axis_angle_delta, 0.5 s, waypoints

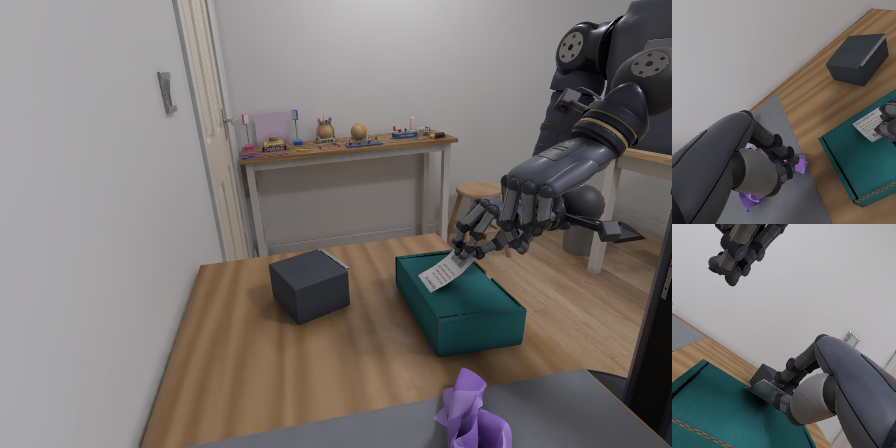R 521 30 117, 74 -8 -67, 66 -6 75, 0, tips 15 37 123, 23 48 125, 5 48 124, -10 43 56, -22 42 51. L 525 163 193, 11 -1 -99, -99 10 -11, 0, tips 16 -44 122, 25 -51 126, 6 -50 125, -10 -41 60, -22 -41 54. Base. Camera 858 549 413, -21 -91 -37, -97 25 -7

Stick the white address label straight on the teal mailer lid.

right position: -1.3 0.1 -2.7; rotation: -0.18 0.98 0.04 0.1; thumb: 0.0 0.9 -0.3; index: -0.2 -0.7 -0.3; middle: 0.0 -0.5 -0.2; ring: 0.0 0.0 0.0; little: 0.0 0.0 0.0
left position: 0.0 0.0 0.0; thumb: 0.0 0.1 -0.1; index: 0.0 0.1 -0.1; middle: 0.0 0.0 0.0; ring: 0.0 0.0 0.0; little: 0.0 0.0 0.0
base: 0.0 0.0 0.0
